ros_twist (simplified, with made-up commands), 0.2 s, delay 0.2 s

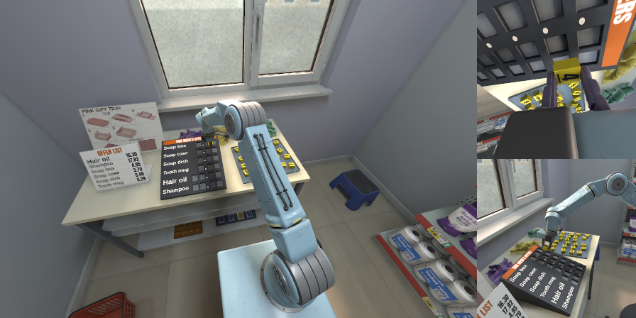R 706 181 140, 21 0 -98, 98 -1 21, 32. Camera 18 168 732, 67 -14 -73, -21 -98 0

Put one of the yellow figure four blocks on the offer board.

twist: {linear: {x: 0.075, y: 0.129, z: -0.029}, angular: {x: -0.01, y: -0.11, z: 0.03}}
gripper: {position: 0.000}
